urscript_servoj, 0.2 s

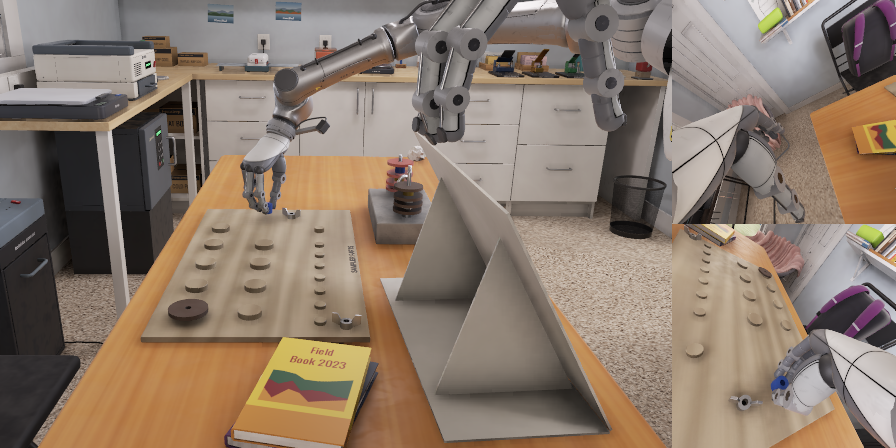R joints 57 75 -80 59 139 -44 -64, 644 -613 42, 0 0 -100, 82 58 0, 14, tips 16 34 134, 26 65 135, 7 64 135, -11 46 62. L joints 62 65 -30 120 65 -98 57, 638 283 388, 0 0 -100, -100 0 0, 104, tips 9 10 133, 25 -112 135, 6 -113 135, -11 -113 131. Torso joints 653. Base. Camera 864 626 453, -27 -90 -34, -96 28 2
servoj([0.9963, 1.3136, -1.3931, 1.0215, 2.4336, -0.7661, -1.1182]) # right
rq_move(220) # right
set_thumb([0.016, 0.034, 0.134]) # right
set_index([0.026, 0.065, 0.135]) # right
set_middle([0.007, 0.064, 0.135]) # right
set_ring([-0.011, 0.046, 0.062]) # right
servoj([1.0759, 1.1273, -0.5316, 2.0931, 1.1386, -1.7146, 0.9974]) # left
rq_move(0) # left
set_thumb([0.009, 0.010, 0.133]) # left
set_index([0.025, -0.112, 0.135]) # left
set_middle([0.006, -0.113, 0.135]) # left
set_ring([-0.011, -0.113, 0.131]) # left
set_torso([0.653])
set_base([0.000, 0.000, 0.0000])

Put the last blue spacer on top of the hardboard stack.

servoj([1.0627, 1.4055, -1.4514, 1.1593, 2.4239, -0.7451, -1.0658]) # right
rq_move(254) # right
set_thumb([0.016, 0.039, 0.133]) # right
set_index([0.025, 0.062, 0.135]) # right
set_middle([0.007, 0.063, 0.134]) # right
servoj([1.0714, 1.1281, -0.5315, 2.0967, 1.1360, -1.7123, 0.9989]) # left
set_torso([0.655])
set_base([0.000, 0.000, -0.0002])
